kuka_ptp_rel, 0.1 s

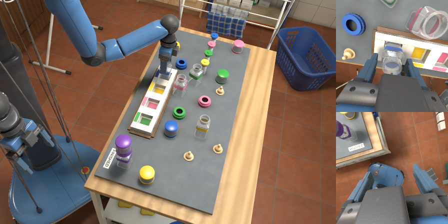R joints -29 -5 138 0 -114 0, 375 -54 1082, 28 16 -95, 48 -88 0, 94. L joints 75 7 101 0 -109 -39, 186 598 954, 0 0 -100, 58 -82 0, 65. Torso joints 802. Base. Camera 946 -81 1950, -44 42 -80, 62 78 7

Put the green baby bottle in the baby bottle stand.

R: PTP_REL {A1 -0.03, A2 0.06, A3 -0.06, A4 -0.02, A5 -0.01, A6 0.02}
L: PTP_REL {A1 -0.53, A2 1.53, A3 0.24, A4 -0.10, A5 -1.73, A6 4.12}
